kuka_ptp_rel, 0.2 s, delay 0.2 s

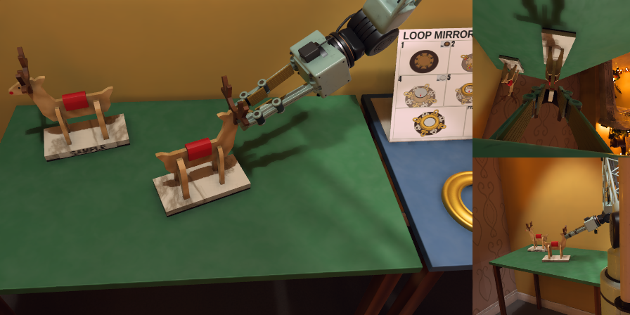R joints 65 52 107 -94 -65 -157, 639 -575 206, 86 30 -42, -34 94 0, 34. Torso joints 153. Camera 713 159 856, -5 -68 -73, -100 7 1

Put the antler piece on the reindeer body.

GRIP(51.4)
